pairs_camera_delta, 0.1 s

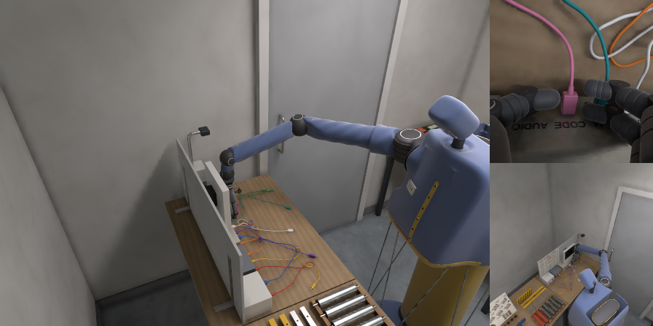R -92 300 1975, 0 93 36, 45 32 -83, 25, tips 0 -24 158, 15 23 160, -15 23 160. Base. Camera 1389, -3 -83 -56

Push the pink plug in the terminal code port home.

position x=+1 y=+2 z=+2 rotation rx=-0.1 ry=-0.4 rz=-0.3 grip=-9 thumb thumb_x=+0 thumb_y=+4 thumb_z=+0 index index_x=+0 index_y=-5 index_z=+0 middle middle_x=+0 middle_y=-5 middle_z=+0 | base forward=+0 left=+0 turn_left=+0.0
